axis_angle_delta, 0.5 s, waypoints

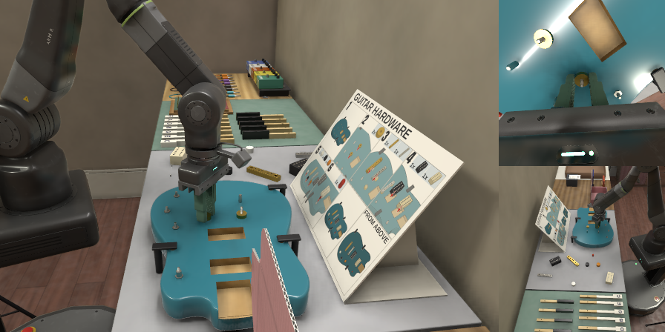R 374 -270 867, 0 0 -100, -79 -61 0, 21. Camera 149 -920 1303, 40 81 -43, 90 -44 2

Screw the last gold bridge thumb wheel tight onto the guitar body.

position: 0.0 0.0 0.0; rotation: 0.00 0.00 -1.00 63.0; gripper: 0.0
